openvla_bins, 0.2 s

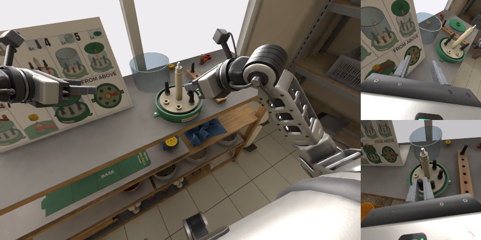R 31 -101 447, -58 -3 82, 69 -55 47, 13. L -267 -91 421, 38 -17 91, 89 35 -31, 52. Base. Head -23 49. Camera 415, 0 -65 -76

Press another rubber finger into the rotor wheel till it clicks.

98 136 141 127 123 125 0 128 128 128 128 128 128 120 128 128 128 128 128
